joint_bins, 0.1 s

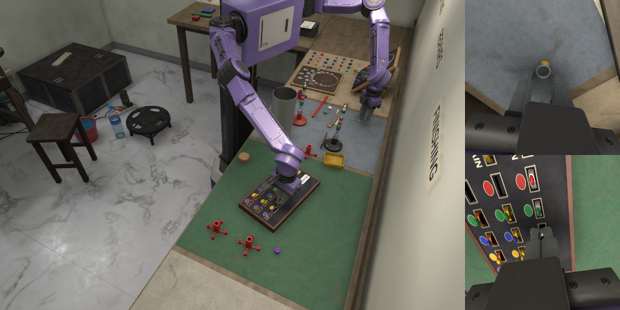R joints 89 34 50 41 -37 -76 -78, 627 -420 48, 0 0 -100, 99 14 0, 5. L joints 100 39 44 90 -63 -60 -54, 519 247 26, 0 0 -100, -91 42 0, 30. Torso joints 802. Base. Camera 1038 -968 930, -56 44 -70, 63 78 -1

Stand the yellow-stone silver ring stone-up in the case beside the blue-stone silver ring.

127 128 129 127 129 129 127 1 127 127 128 127 127 129 128 80 128 128 128 128
